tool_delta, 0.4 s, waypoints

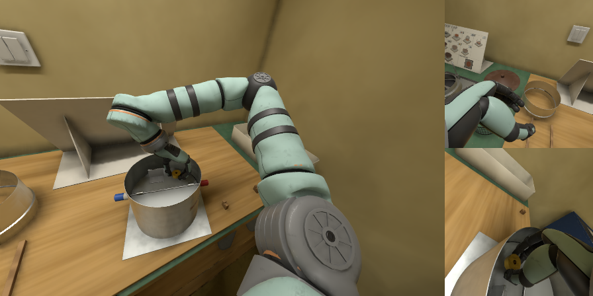R -81 343 307, -7 100 -1, 100 7 5, 21, tips 12 21 105, 18 57 105, 3 52 106. L -426 182 -56, 37 66 65, 92 -20 -32, 31, tips 13 -17 104, 18 -61 105, 4 -61 105. Base. Head -53 30. Camera 465, 10 59 80, 99 -16 0

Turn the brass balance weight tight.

R500500500500505565483t502518496i500488497m501495497 L500500500500500500499t500501500i500500500 B500500499 E500500
